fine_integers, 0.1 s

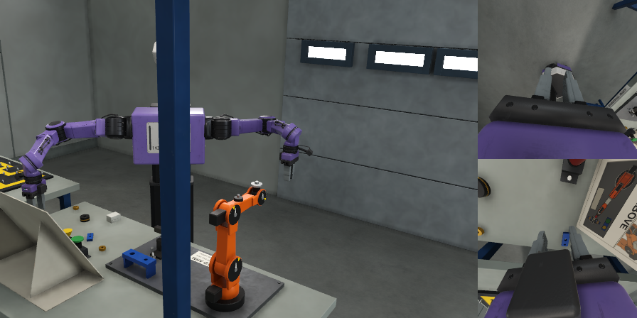R 346 -544 116, 0 1 -100, 94 -34 -1, 46. L 246 550 215, 0 -1 -100, 82 -57 1, 26. Base. Camera 2165 109 925, -95 10 -31, 10 99 3
34605,-54421,11586,-25681,-17936,-57,4561,24609,54992,21498,27800,14476,2,2555,0,0,0

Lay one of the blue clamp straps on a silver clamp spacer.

33067,-59992,8653,-26956,-16142,-23,4561,24621,54992,21494,27805,14477,3,2555,1,1,-2
